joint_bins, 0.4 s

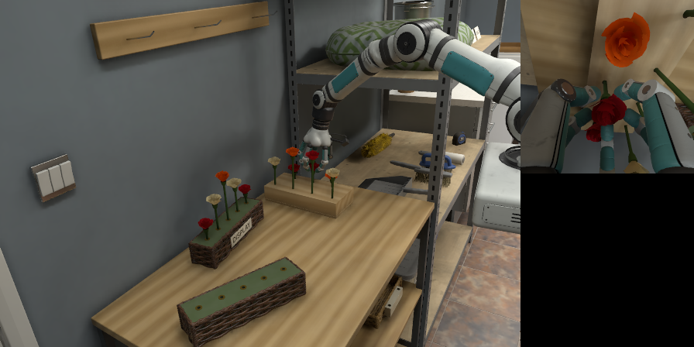R joints 24 60 67 11 47 -73, 721 -252 128, 17 8 -98, 73 66 18, 41, tips 0 -27 146, 26 -9 146, 17 24 146, -17 24 146, -27 -9 146. Torso joints 774. Base. Camera 144 1067 744, 48 -78 -40, -87 -49 -8

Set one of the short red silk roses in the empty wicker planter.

130 98 137 125 149 131 42 128 128 128 128 128 128 127 127 128 128 128 128 128 128 128 128 128 128 128
